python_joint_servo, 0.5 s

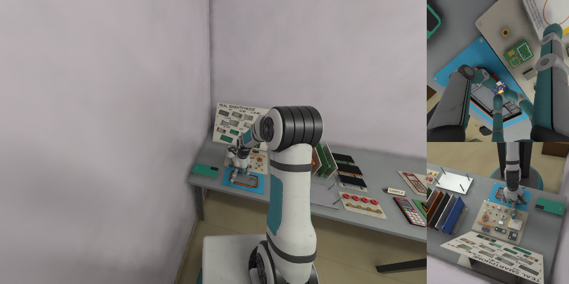R joints 0 30 113 -1 36 107, 551 3 26, 2 -1 -100, -28 -96 0, 23, tips 0 -20 132, 107 -35 135, 11 16 133, -11 16 132, -107 -35 135. Torso joints 633. Base. Camera 25 184 780, 73 -2 -69, -3 -100 0
arm.servo_j([-0.008, 0.531, 1.971, -0.013, 0.620, 1.875])
arm.gripper.move(0.023)
arm.move_thumb(0.000, -0.020, 0.132)
arm.move_index(0.107, -0.035, 0.135)
arm.move_middle(0.011, 0.016, 0.133)
arm.move_ring(-0.011, 0.016, 0.132)
arm.move_little(-0.107, -0.035, 0.135)
torso.move(0.633)
base.move(0.000, 0.000, 0.000)

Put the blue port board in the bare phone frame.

arm.servo_j([-0.109, 0.464, 2.125, -0.019, 0.537, 1.964])
arm.gripper.move(0.021)
arm.move_thumb(0.000, -0.018, 0.131)
arm.move_middle(0.012, 0.014, 0.132)
arm.move_ring(-0.012, 0.015, 0.132)
